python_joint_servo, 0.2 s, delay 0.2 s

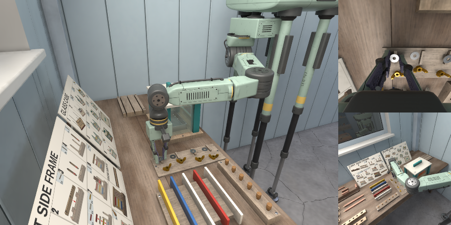R joints -70 87 92 83 -87 -87 76, 742 274 752, 0 0 -100, -100 0 0, 22. Torso joints 617. Base. Camera 921 868 1252, -31 -84 -45, -94 35 -1
arm.servo_j([-1.214, 1.520, 1.610, 1.452, -1.523, -1.525, 1.332])
arm.gripper.move(0.022)
torso.move(0.617)
base.move(0.000, 0.000, 0.000)

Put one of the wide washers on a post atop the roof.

arm.servo_j([-1.216, 1.534, 1.595, 1.456, -1.534, -1.542, 1.331])
arm.gripper.move(0.000)
